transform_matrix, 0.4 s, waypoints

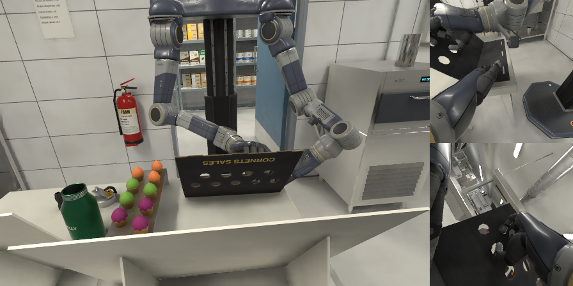R 554 48 100, 86 1 -51, 44 50 75, 15, tips 18 25 107, 18 66 108, 6 45 63, -10 43 56, -22 41 51. L 397 168 -4, -42 -16 -89, -25 97 -5, 28, tips 55 -104 74, 26 -141 101, 5 -154 102, -18 -147 95, -39 -124 84. Base. Camera 1067 -94 434, -91 4 -40, 7 100 -4
right matrix: -0.263 0.442 0.858 0.554 0.868 0.496 0.010 0.048 -0.421 0.747 -0.514 0.100; gripper: 0.015; thumb: 0.018 0.025 0.107; index: 0.018 0.066 0.108; middle: 0.006 0.045 0.063; ring: -0.010 0.043 0.056; little: -0.022 0.041 0.051
left matrix: -0.870 -0.252 -0.424 0.397 -0.202 0.966 -0.159 0.168 0.450 -0.052 -0.891 -0.004; gripper: 0.028; thumb: 0.055 -0.104 0.074; index: 0.026 -0.141 0.101; middle: 0.005 -0.154 0.102; ring: -0.018 -0.147 0.095; little: -0.039 -0.124 0.084
base: 0.000 0.000 0.000

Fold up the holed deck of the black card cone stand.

right matrix: -0.279 0.471 0.836 0.559 0.867 0.498 0.009 0.048 -0.412 0.728 -0.548 0.098; gripper: 0.001; thumb: 0.018 0.034 0.103; index: 0.019 0.058 0.104; middle: 0.006 0.044 0.063; little: -0.021 0.041 0.051
left matrix: -0.861 -0.250 -0.442 0.395 -0.207 0.968 -0.144 0.169 0.464 -0.033 -0.885 -0.006; thumb: 0.056 -0.104 0.074; index: 0.027 -0.143 0.098; middle: 0.005 -0.153 0.102; ring: -0.017 -0.144 0.099; little: -0.043 -0.126 0.079
